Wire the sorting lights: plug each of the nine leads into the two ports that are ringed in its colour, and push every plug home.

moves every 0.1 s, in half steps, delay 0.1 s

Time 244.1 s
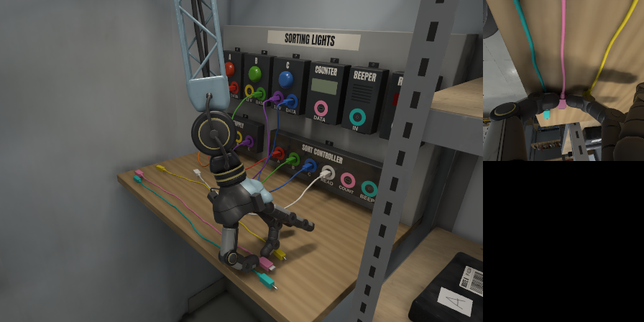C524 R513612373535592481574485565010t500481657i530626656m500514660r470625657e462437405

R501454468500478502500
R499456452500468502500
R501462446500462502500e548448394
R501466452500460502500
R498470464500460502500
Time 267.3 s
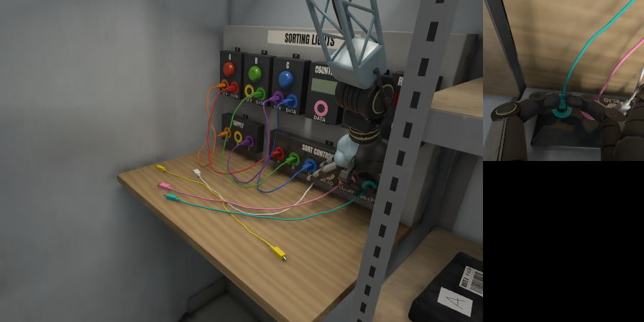C524 R577596414526593526428500570006t500483656i530628653m500512659r470626656e495447351

R511498511
R500500500
hold
hold
hold
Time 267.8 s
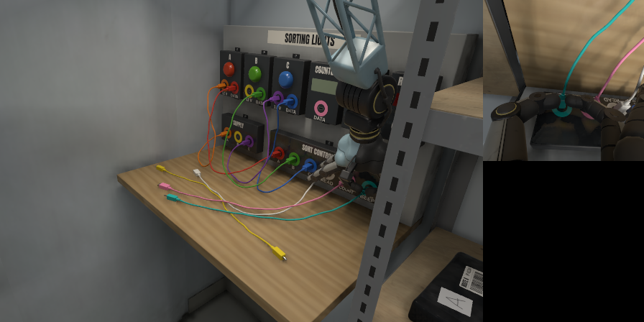C524 R578595414526593526428500569006t500483656i530628653m500512659r470626656e495447351

hold
R500500502
Rt500498502i500497503m500505501r500499501
Rt500495502m500509501
Rt500494502i500497503m500510500
hold
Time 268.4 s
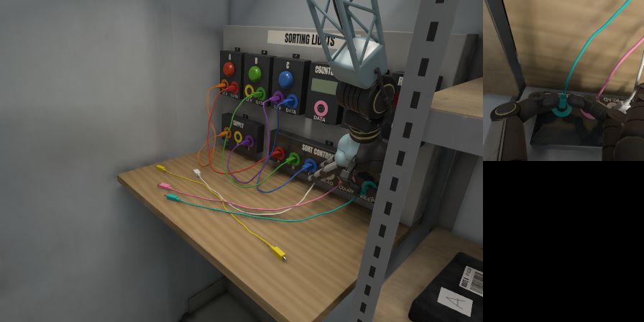C524 R578595414526593527428500569014t500481658i530626656m500518660r470625656e495447351

Rt500498500m500501500
R500500498500502500500t500501500i500498501m500498500
R496500496t500501500
R489500491i500499501m500498500
R481500486
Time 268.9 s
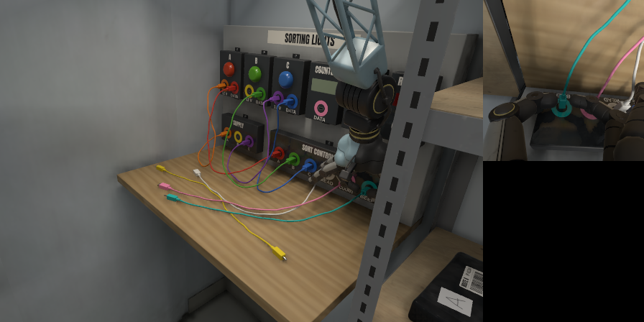C524 R577595414526593526428500570018t500478658i530624657m500520660r470625657e495447351

R480498482
R483498486i500499500
R493498493i500500499
Ri500501499
hold
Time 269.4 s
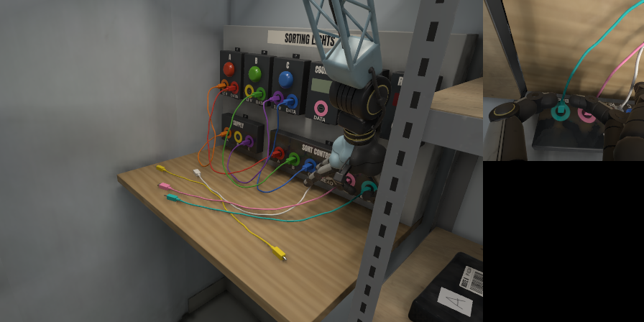C524 R574595411526593526428500570017t500478658i530623657m500519660r470625657e494443350

hold
R500500500500498500500t500501500m500499500
Rt500505500m500495500
R500500500
Rt500505500m500495500
Rt500504500m500496500
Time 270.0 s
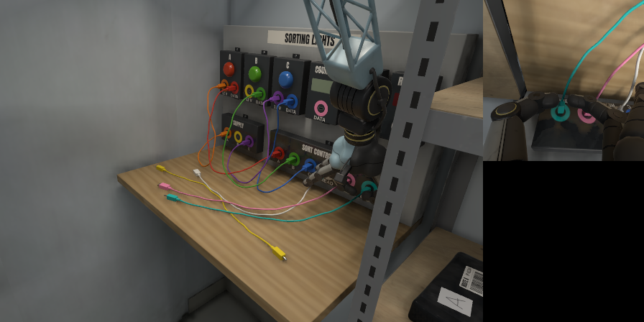C524 R574595411526593526428500569011t500482658i530625657m500516660r470625657e494444349

Rt500504497i500497502m500493496r500498502
R504500502t500500499i500500501m500499500r500499500
R507500507t500501499m500498499
R509500509t500505498i500497503m500492497r500497502
R507500509t500509495i500493506m500485492r500496504
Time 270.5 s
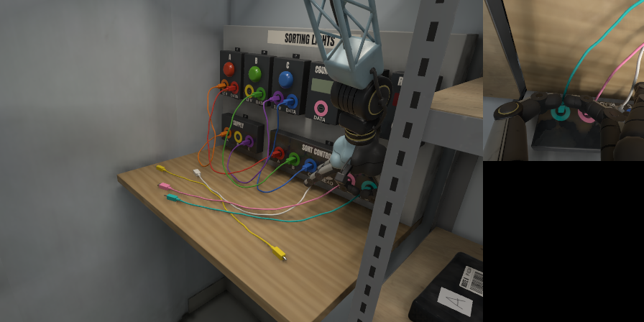C524 R574595412526593526428500569002t500485657i530624657m500511659r470621660e494444349

R509500509t500500501i500501499m500503502r500505496
R513500511r500506494
R515500513m500504502r500506494
R513498515t500500501m500503502r500503497
R509498511m500501500
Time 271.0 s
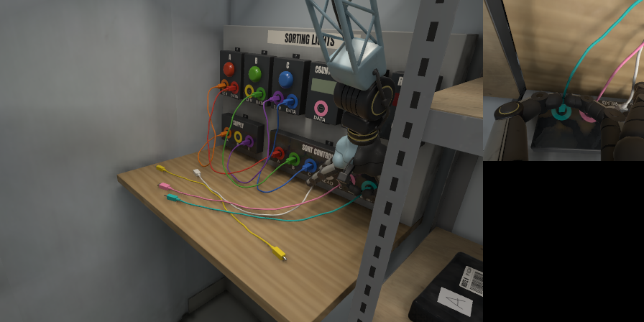C524 R576596413525593526428500569003t500486657i530624657m500512660r470623658e495446350

hold
Rt500499502m500499499
hold
Rm500499500
R507498509t500493502m500503500
R502500502500498500500t500490502m500506500
R500500500t500489503
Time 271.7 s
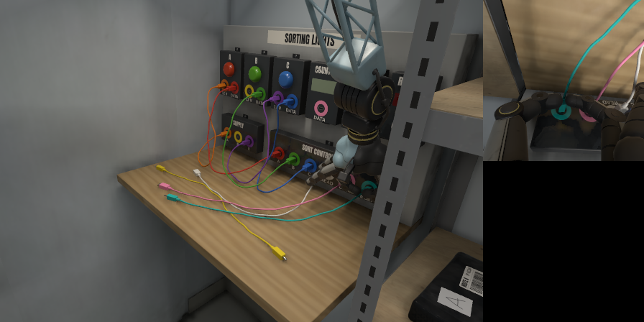C524 R576596413525593526428500569005t500485657i530624657m500514660r470625656e495446351

Rt500489503
R493496491t500493502
R476492476t500500499
R456480456498496498500t500503499
R438470440495486493500t500504499
